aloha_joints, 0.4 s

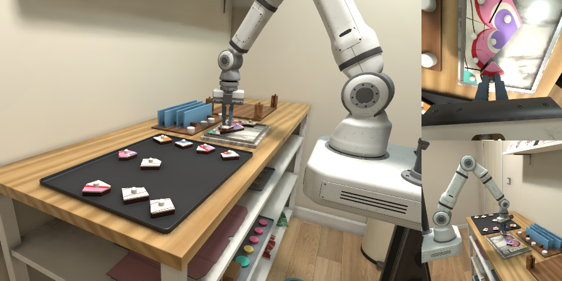R joints 9 25 121 0 34 62, 495 -72 948, 0 0 -100, -95 -32 0, 11. Torso joints 538. Base. Camera 107 847 1200, 42 -85 -31, -89 -45 4
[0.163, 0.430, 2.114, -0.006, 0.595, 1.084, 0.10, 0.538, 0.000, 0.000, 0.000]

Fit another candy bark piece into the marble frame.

[0.163, 0.462, 2.120, -0.006, 0.557, 1.084, 0.00, 0.538, 0.000, 0.000, 0.000]
